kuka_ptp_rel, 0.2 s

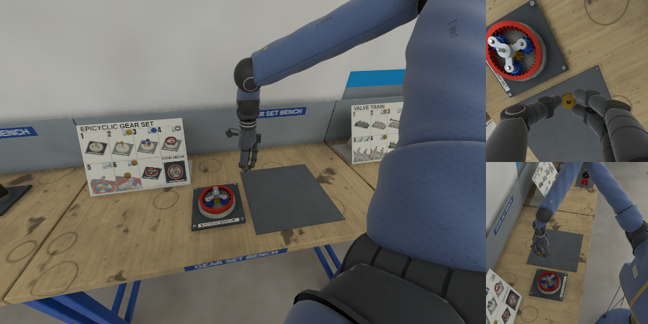R joints -34 132 29 124 -60 20 -156, 616 -390 122, -1 -1 -100, 62 -79 0, 17, tips 0 -20 176, 15 19 178, -15 20 178. Torso joints 612. Head -33 37. Camera 128 -54 588, 67 -43 -60, -54 -84 0

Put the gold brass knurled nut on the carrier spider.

PTP_REL {A1 -1.57, A2 3.02, A3 2.77, A4 2.29, A5 1.98, A6 -0.62, A7 -2.14}
GRIP(2.4)
